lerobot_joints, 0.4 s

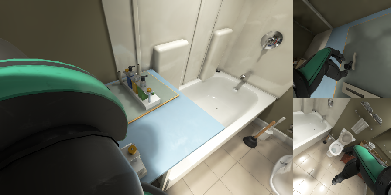R joints 97 72 -43 93 81 -107 16, 423 -420 512, 0 0 -100, 100 0 0, 96, tips 15 -12 123, 21 106 124, 4 106 125, -13 107 122, -28 104 102. L joints 27 131 -102 131 38 -47 161, -10 584 54, 0 -1 -100, 51 -86 1, 30, tips 15 -24 124, 24 -69 125, 6 -70 125, -10 -40 66, -22 -39 59. Torso joints 352. Base. Head 50 42. Camera 68 64 554, 46 56 -69, 76 -65 -2
{"right_j1.pos": 97.0, "right_j2.pos": 72.1, "right_j3.pos": -42.5, "right_j4.pos": 93.1, "right_j5.pos": 81.3, "right_j6.pos": -107.2, "right_j7.pos": 15.8, "right_grip.pos": 100, "right_thumb_x.pos": 14.9, "right_thumb_y.pos": -12.0, "right_thumb_z.pos": 123.1, "right_index_x.pos": 21.1, "right_index_y.pos": 105.6, "right_index_z.pos": 124.2, "right_middle_x.pos": 3.9, "right_middle_y.pos": 106.3, "right_middle_z.pos": 125.3, "right_ring_x.pos": -12.6, "right_ring_y.pos": 106.7, "right_ring_z.pos": 121.6, "right_little_x.pos": -28.2, "right_little_y.pos": 104.4, "right_little_z.pos": 102.2, "left_j1.pos": 27.1, "left_j2.pos": 130.9, "left_j3.pos": -101.7, "left_j4.pos": 130.8, "left_j5.pos": 37.7, "left_j6.pos": -47.3, "left_j7.pos": 160.8, "left_grip.pos": 32, "left_thumb_x.pos": 14.9, "left_thumb_y.pos": -24.2, "left_thumb_z.pos": 124.2, "left_index_x.pos": 24.0, "left_index_y.pos": -69.4, "left_index_z.pos": 125.1, "left_middle_x.pos": 6.3, "left_middle_y.pos": -70.0, "left_middle_z.pos": 125.3, "left_ring_x.pos": -10.2, "left_ring_y.pos": -40.1, "left_ring_z.pos": 66.0, "left_little_x.pos": -21.8, "left_little_y.pos": -38.8, "left_little_z.pos": 59.3, "t1.pos": 351.9, "forward.pos": 0.0, "left.pos": 0.0, "turn_left.pos": 0.0, "pan.pos": 49.6, "tilt.pos": 42.1}

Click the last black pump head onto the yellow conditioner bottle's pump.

{"right_j1.pos": 97.0, "right_j2.pos": 72.0, "right_j3.pos": -42.6, "right_j4.pos": 93.2, "right_j5.pos": 81.2, "right_j6.pos": -107.2, "right_j7.pos": 15.8, "right_grip.pos": 100, "right_thumb_x.pos": 14.9, "right_thumb_y.pos": -12.0, "right_thumb_z.pos": 123.1, "right_index_x.pos": 21.1, "right_index_y.pos": 105.6, "right_index_z.pos": 124.2, "right_middle_x.pos": 3.9, "right_middle_y.pos": 106.3, "right_middle_z.pos": 125.3, "right_ring_x.pos": -12.6, "right_ring_y.pos": 106.7, "right_ring_z.pos": 121.6, "right_little_x.pos": -28.2, "right_little_y.pos": 104.3, "right_little_z.pos": 102.2, "left_j1.pos": 27.3, "left_j2.pos": 129.7, "left_j3.pos": -101.9, "left_j4.pos": 129.9, "left_j5.pos": 37.5, "left_j6.pos": -47.6, "left_j7.pos": 161.1, "left_grip.pos": 32, "left_thumb_x.pos": 15.1, "left_thumb_y.pos": -24.6, "left_thumb_z.pos": 124.2, "left_index_x.pos": 23.6, "left_index_y.pos": -68.6, "left_index_z.pos": 125.1, "left_middle_x.pos": 6.2, "left_middle_y.pos": -70.0, "left_middle_z.pos": 125.2, "left_ring_x.pos": -10.3, "left_ring_y.pos": -40.0, "left_ring_z.pos": 65.9, "left_little_x.pos": -21.5, "left_little_y.pos": -38.7, "left_little_z.pos": 59.4, "t1.pos": 351.9, "forward.pos": 0.2, "left.pos": -0.1, "turn_left.pos": 0.0, "pan.pos": 49.5, "tilt.pos": 42.0}
